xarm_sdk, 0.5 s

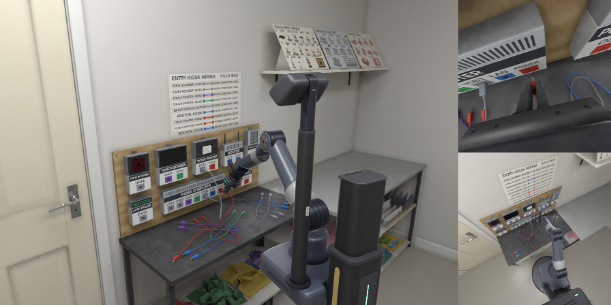R 739 21 100, 56 15 -81, 26 -97 0, 11. Base. Camera -828 842 820, 85 -46 -27, -48 -88 0
arm.set_servo_cartesian([739.2, 20.6, 100.4, 179.9, -35.7, 15.0])
arm.set_gripper_position(82)
base.move(0.0, 0.0, 0.0)

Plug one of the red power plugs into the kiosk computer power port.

arm.set_servo_cartesian([744.5, 24.2, 98.6, 180.2, -36.0, 14.9])
arm.set_gripper_position(0)
base.move(0.0, -0.1, 0.0)
